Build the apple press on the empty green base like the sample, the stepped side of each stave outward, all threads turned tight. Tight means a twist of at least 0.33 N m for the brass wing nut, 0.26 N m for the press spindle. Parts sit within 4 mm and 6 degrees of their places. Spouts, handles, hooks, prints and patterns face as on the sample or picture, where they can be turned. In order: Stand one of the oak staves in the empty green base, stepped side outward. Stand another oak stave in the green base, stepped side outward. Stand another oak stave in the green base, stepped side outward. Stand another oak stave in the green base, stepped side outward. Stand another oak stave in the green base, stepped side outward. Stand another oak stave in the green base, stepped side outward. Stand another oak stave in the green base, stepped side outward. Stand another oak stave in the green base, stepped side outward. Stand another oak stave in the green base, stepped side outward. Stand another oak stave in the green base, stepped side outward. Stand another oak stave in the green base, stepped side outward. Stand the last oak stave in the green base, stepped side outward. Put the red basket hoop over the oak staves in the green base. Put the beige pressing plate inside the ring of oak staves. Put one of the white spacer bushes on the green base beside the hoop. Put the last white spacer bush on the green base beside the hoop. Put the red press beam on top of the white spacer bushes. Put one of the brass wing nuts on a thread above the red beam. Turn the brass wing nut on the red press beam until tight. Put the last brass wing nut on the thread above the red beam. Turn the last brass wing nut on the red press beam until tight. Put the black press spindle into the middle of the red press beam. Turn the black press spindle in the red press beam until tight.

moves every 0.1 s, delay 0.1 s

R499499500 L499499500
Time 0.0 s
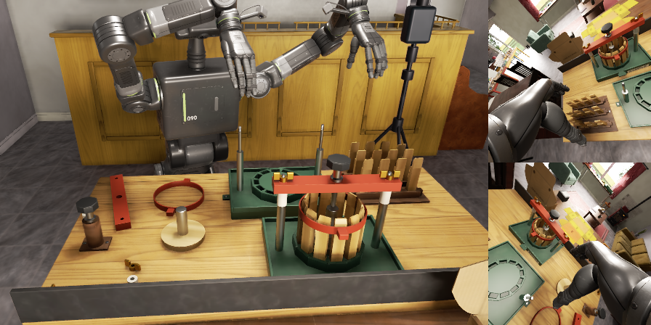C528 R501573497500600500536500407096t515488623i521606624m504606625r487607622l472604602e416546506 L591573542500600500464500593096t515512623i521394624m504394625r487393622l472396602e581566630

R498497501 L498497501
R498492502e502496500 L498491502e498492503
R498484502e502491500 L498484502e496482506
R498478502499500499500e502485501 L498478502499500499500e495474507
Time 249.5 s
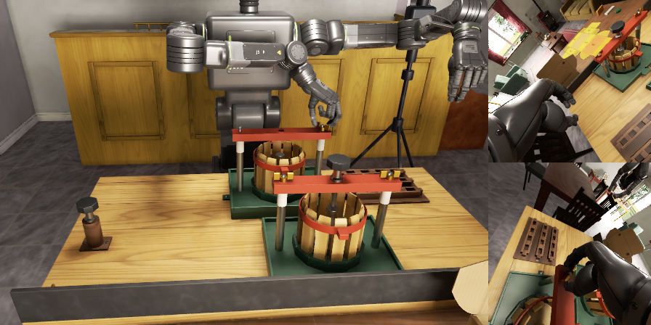C528 R561607519500600500594500467026t507525624i524565625m508567626r490540566l478539560e463554498 L638577491500600500519500598019t515471625i524436626m507436626r490460566l479461560e642554587

R499499498t518509499m497495498
Rt519510499
Rt521511498
Rt522512498m497494498
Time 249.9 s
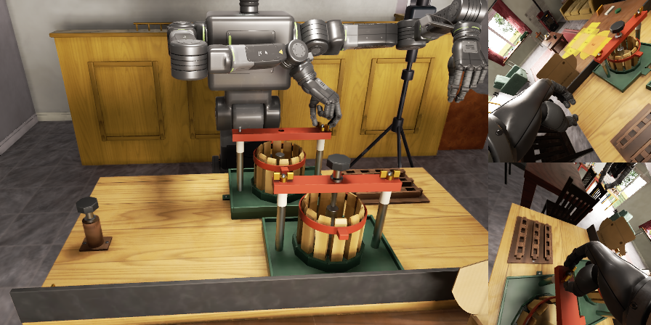C528 R562607519501600500590499456026t506525624i524565625m508567626r490540566l478539560e465556498 L638577491500600500519500598019t515471625i524436626m507436626r490460566l479461560e642554587

R499499498500506500500t524512498
R499499498500512501500t524513497
R500499498500516501500t525514497m496493498
R500499498500516500500t525514496m496492497
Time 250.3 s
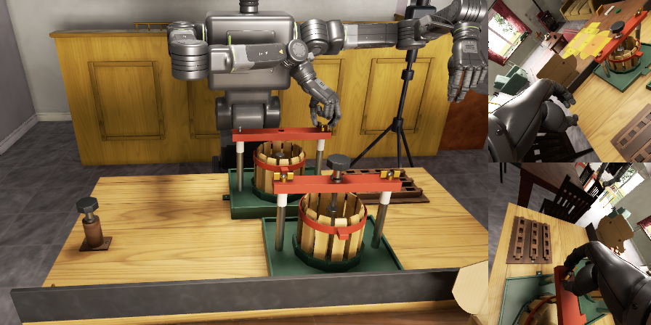C528 R561607519500600500587500451026t508526624i524565625m508567626r490540566l478539560e466556499 L638577491500600500519500598019t515471625i524436626m507436626r490460566l479461560e642554587

R499499498500512500500t526515496
Rt527516496
Rt527516495m497491496
Rt527517495
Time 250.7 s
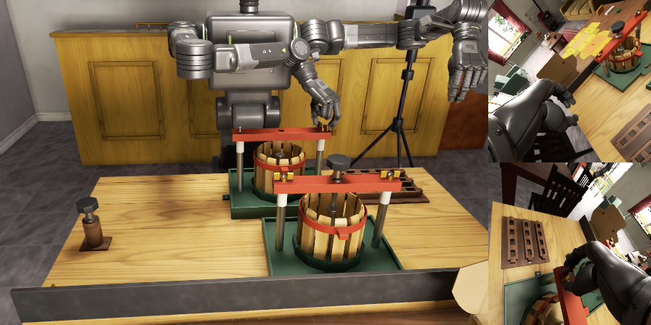C528 R562607519501600501580500441026t509526624i524565625m507567626r490540566l478539560e468556499 L638577491500600500519500598019t515471625i524436626m507436626r490460566l479461560e642554587

Rt528518494m496490496
hold
R499499498499501501500t528519494m497489496
R499499499499491501500t527519493
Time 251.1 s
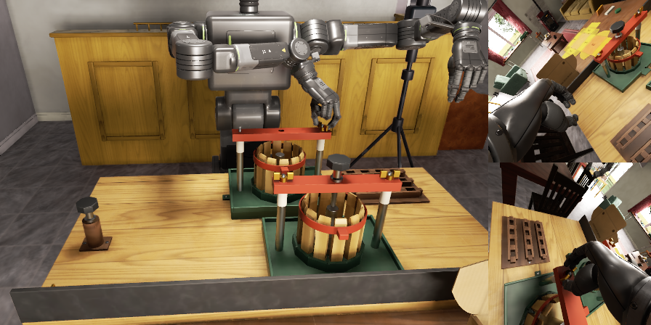C528 R562607518501600501581500441025t510526624i524565625m506567626r490540566l478539560e468556499 L638577491500600500519500598019t515471625i524436626m507436626r490460566l479461560e642554587

R498497499500483500500t526520493
R497490499500488500500m498489495
R494483497500498500500t521516493i500503500m498492496
R485480491499508500500t519513493i500504500m498493495
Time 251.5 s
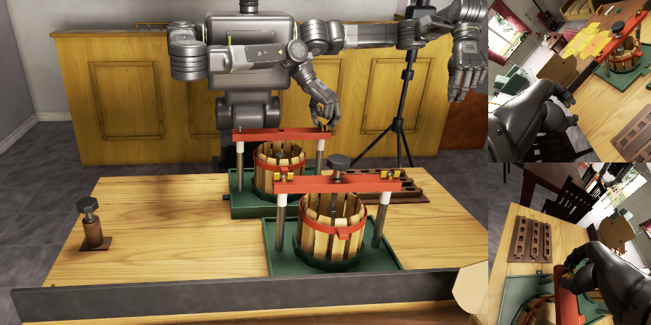C528 R561607518500600501590500457023t518528625i524565625m506568626r490540566l478539560e464557498 L638577490500600500519500598019t515471625i524436626m507436626r490460566l479461560e642554587

R471481483499514499500t516513493e479485498
R453489472499520501500t498497501m498486493e463488496
R445493470500522500500t486486506m501503501e458492498
R443494468500523500500t484486506m502507504e457493501
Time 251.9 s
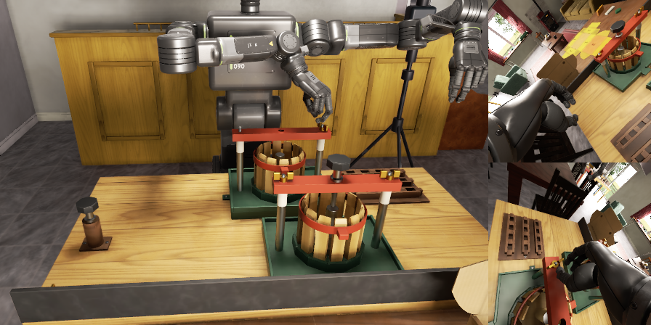C528 R551601512500600500582500443011t535539619i524569625m504561621r490540566l478539560e454552497 L638577491499600500519501598019t515471625i524436626m507436626r490460566l479461560e642553587

R444495468500523501500t487491502m502507503
R445493469500522501500t492496500
R444493469500523501500m501502501
R443493468501523501500
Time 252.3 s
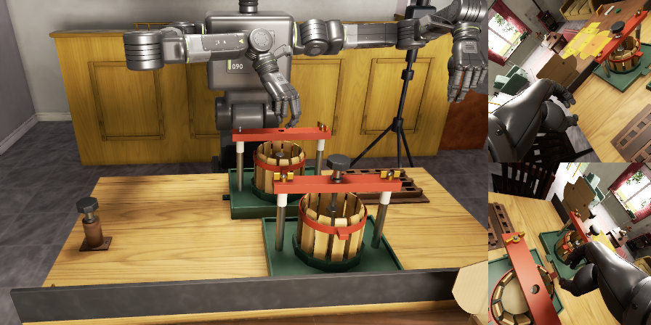C528 R527599498501600500559499420029t517525624i524569625m506568625r490540566l478539560e435551498 L638577490500600500519500598019t515471625i524436626m507436626r490460566l479461560e642554587

R442494468501523501500e458494514
R442493467500523500500 Le500500500
R443493468500523500500
R443492467500523501500
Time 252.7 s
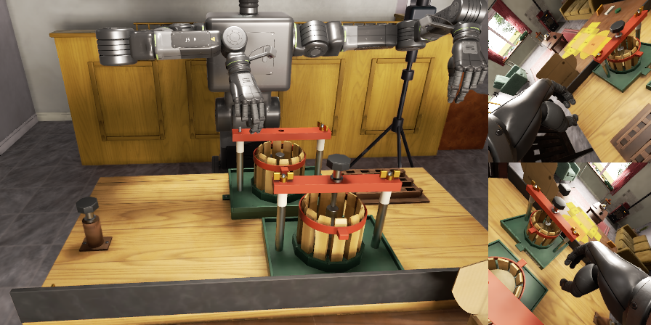C528 R504597484501600501530500405030t515524624i524569625m507570626r490540566l478539560e416549504 L638577491500600500519500598019t515471625i524436626m507436626r490460566l479461560e642555587

R443496468500522501500
R443493468500522501500
R442493468500523500500
R442493467500523500500
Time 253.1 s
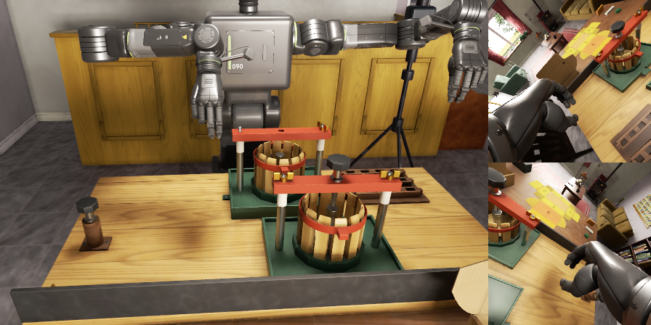C528 R481594470500600501498501400030t515524624i524569625m507570626r490540566l478539560e403549512 L638577491500600500519500598019t515471625i524436626m507436626r490460566l479461560e642554587

R442493467499523501500e484499513
R443493468499523501500e489496510
R443493468500523501500e491498508
R443493467500523500500e495497505
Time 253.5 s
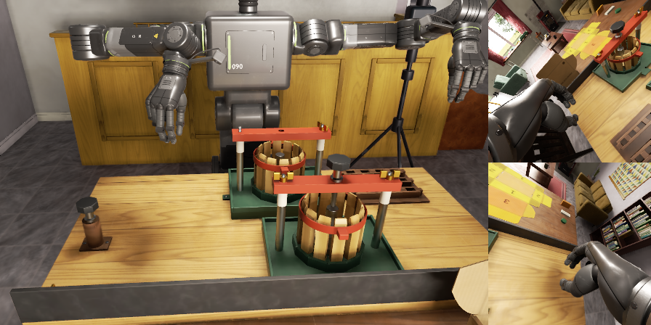C528 R457591457500600500465500406030t515524624i524569625m507570626r490540566l478539560e395549517 L638577491500600500519500598019t515471625i524436626m507436626r490460566l479461560e642554587

R443494467499523500500
R443493468499523501500
R443493468500523501500
R444493468500523500500
